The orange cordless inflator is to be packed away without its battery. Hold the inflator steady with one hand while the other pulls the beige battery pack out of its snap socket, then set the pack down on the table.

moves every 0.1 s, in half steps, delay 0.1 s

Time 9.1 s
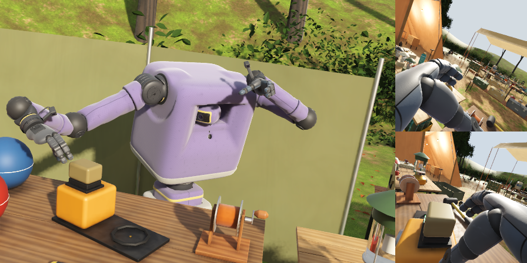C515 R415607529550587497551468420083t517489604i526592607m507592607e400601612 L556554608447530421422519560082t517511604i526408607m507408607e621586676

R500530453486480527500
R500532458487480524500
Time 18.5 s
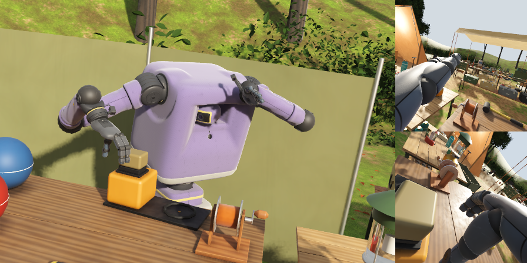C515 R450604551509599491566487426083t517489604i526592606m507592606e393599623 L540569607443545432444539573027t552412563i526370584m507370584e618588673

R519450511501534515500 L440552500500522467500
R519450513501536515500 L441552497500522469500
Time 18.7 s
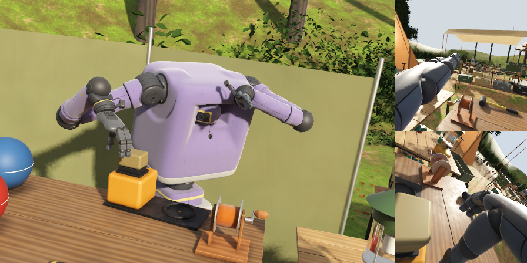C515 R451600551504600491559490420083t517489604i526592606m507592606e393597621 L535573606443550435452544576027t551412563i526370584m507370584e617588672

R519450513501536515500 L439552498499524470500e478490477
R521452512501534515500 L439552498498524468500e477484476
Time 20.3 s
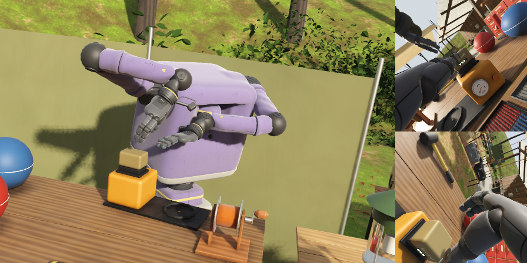C515 R470590563459590513469500405083t517489604i526592606m507592606e422537594 L490620600475589461547546575027t551412563i526370584m507370584e585591654

hold
hold
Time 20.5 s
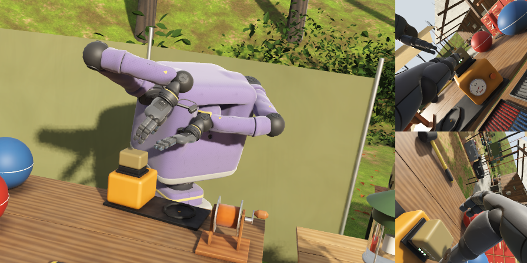C515 R470590563458590514469500405083t517489604i526592606m507592606e422537594 L489620600476589462548546575027t551412563i526370584m507370584e584591654

L502498504
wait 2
L501496506
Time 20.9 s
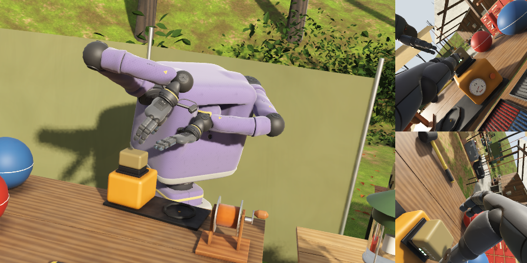C515 R470590563458590514469500405083t517489604i526592606m507592606e422537594 L489620600475589462548546575027t551412563i526370584m507370584e584591654

hold
R499496503500502500500
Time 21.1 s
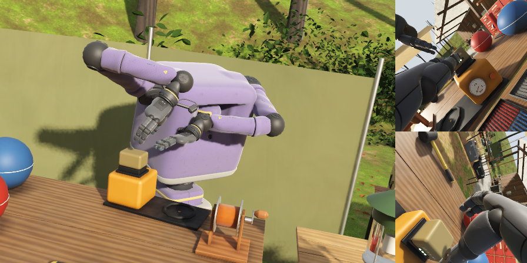C515 R470590563458590514469500405083t517489604i526592606m507592606e422537594 L489620601475589462548546575027t551412563i526370584m507370584e584591654

hold
hold
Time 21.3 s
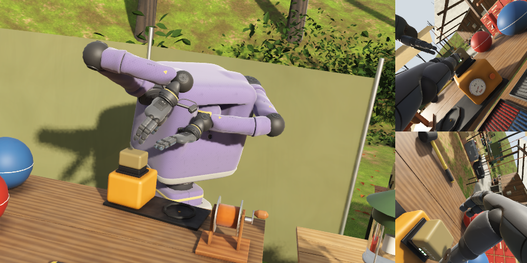C515 R470590563459590514468500405083t517489604i526592606m507592606e422537594 L489620601475589462548546575027t551412563i526370584m507370584e584591654

R500512504e504496500 L493508486e487516502
R495526504e505490502 L486520467e473534504
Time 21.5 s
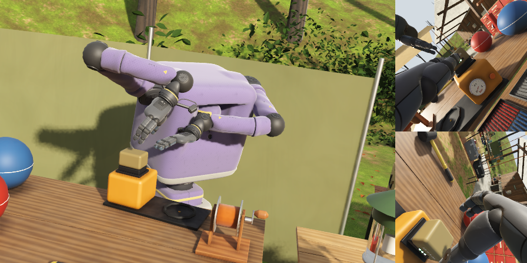C515 R470591563459590514468500405083t517489604i526592606m507592606e422537594 L489620600476589462548546575027t551412563i526370584m507370584e583592654

R491536504e504492503 L482530458e464548508
R489542505e503494501 L484536457e462546509
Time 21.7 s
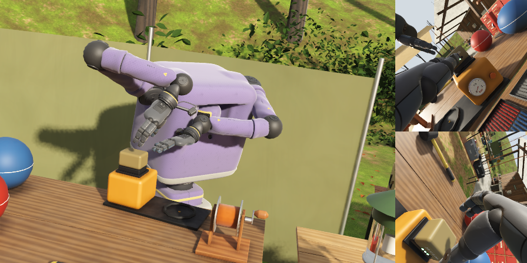C515 R469595563459590514468500405083t517489604i526592606m507592606e422536594 L488623596476589462548545575027t551412563i526370584m507370584e580597655

R487542506500498500500e504494500 L490540469e468544511
R486538507e504494503 L495538485e477542516
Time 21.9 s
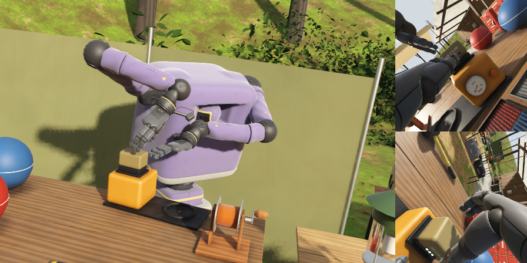C515 R468600564459590514468500405083t517489604i526592606m507592606e422535595 L486628591476589462548545575027t551412563i526370584m507370584e576602656

R486532509e502500499 L498534496
R488526508 L501530502
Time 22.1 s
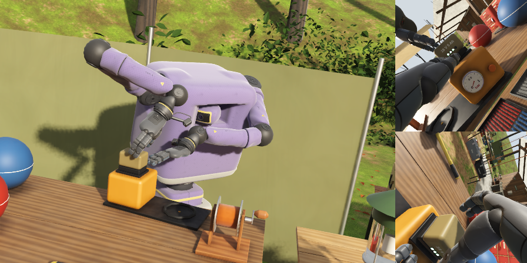C515 R466604564458590514469500405083t517489604i526592606m507592606e422535595 L485632589476589462548545575027t551412563i526370584m507370584e574606658

R489522505 L502526504
R489518505 L502526504
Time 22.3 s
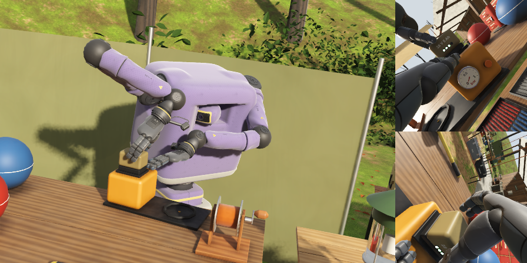C515 R465607565459590514469500405083t517489604i526592606m507592606e422536595 L485635589475589462548546575027t551412563i526369583m507369583e574608659

R492514506 L502530504i500501501m500501501
R495510504 L502532504e492522511
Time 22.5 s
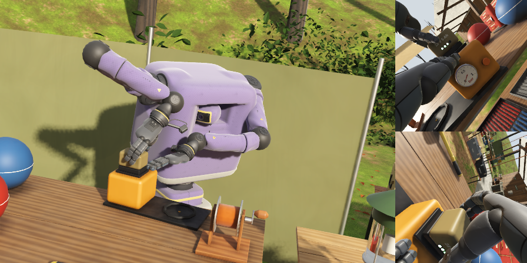C515 R464609565458590514469500405083t517489604i526592606m507592606e421537594 L485637589474588460547547574030t551412563i526366579m507366579e574610660

R496506502 L502528504i500504506m500504506
Li500505507m500505507
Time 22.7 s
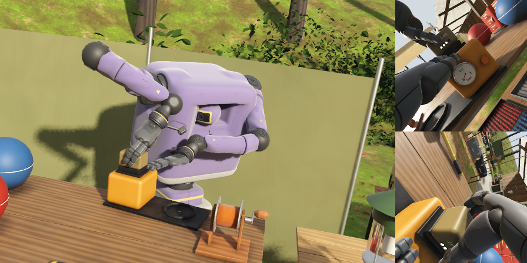C515 R463610565458590514469500405083t517489604i526592606m507592606e421538594 L485638589473587459547549574032t551412563i526364576m507364576e573612661

Li500507510m500507510
Li500508511m500508511
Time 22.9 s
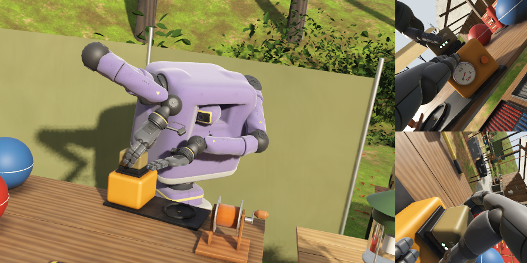C515 R463611565458590514469500405083t517489604i526592606m507592606e421538594 L485638589473587459547549574032t551412563i526364576m507364576e573612661

Rt500505501i500494500m500494500 Li500509512m500509512
Rt500511501i500488500m500488500 L504520505i500510513m500510513
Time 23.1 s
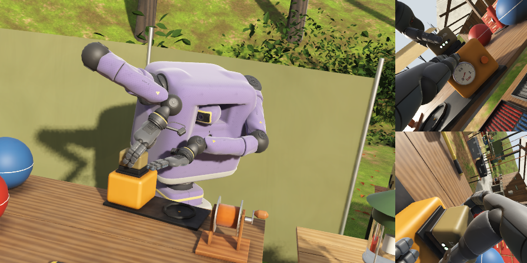C515 R463611565458590514469500405083t517490605i526591606m507591606e421538594 L485638589473587459547549574032t551412563i526364576m507364576e573612661

Rt500513501i500488500m500488500 Li500512515m500512515
Rt500513500i500488500m500488500 Li500513516m500513516
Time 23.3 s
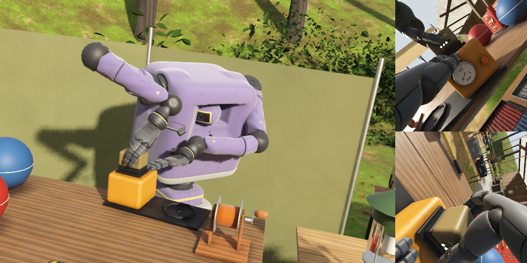C515 R463611565459590514469500405067t517499606i526582607m507582607e421538594 L485638589473587459547549573031t551412563i526365577m507365577e573612661

Rt500512500i500488500m500488500 Li500514516m500514516
Rt500513500i500492500m500488500 Li500515517m500515517
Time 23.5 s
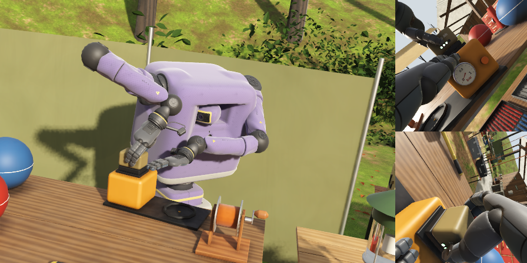C515 R463611565459590514469500405057t517505606i526577607m507577607e421538594 L485638589473587459547550573031t551412563i526366578m507366578e573612661

Rt500509500i500495500m500498500 Li500516517m500516517
Rt501526497i500484498m500492499 Li500516517m500516517
Rt503541490i500473494m500486498 Li500516517m500516517
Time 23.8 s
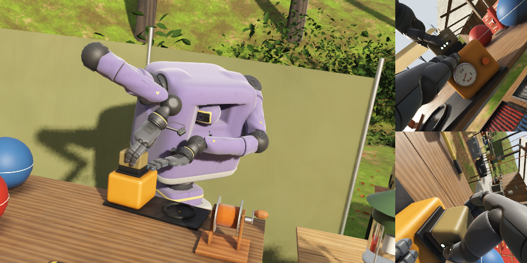C515 R463611565459590514469500405055t517506606i526577607m507577607e421538594 L485638589473587458546550573029t551412563i526367580m507367580e573612661

Rt504544488i500469492m500483498 Li500516517m500516517
Rt504544487i500468491m500482497 Li500517517m500517517
R499490503m500481497 Li500517518m500517518
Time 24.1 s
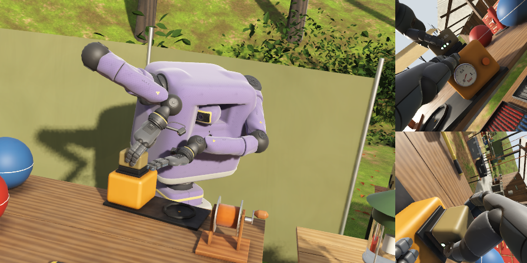C515 R463611565458590514469500405053t517508606i526576607m507576607e421538594 L485637589472586458546550573029t551412563i526367580m507367580e573612661

R499484503 L505528506i500518518m500518518
R501476502t503543486 Li500518518m500518518
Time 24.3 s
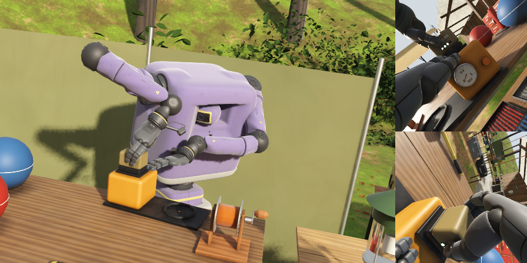C515 R463610565459590514469501405053t518508606i526576607m507576607e420538595 L485637589472586458546551573028t551412563i526368581m507368581e573613661

R501464502
R501462502 Li500518518m500518518
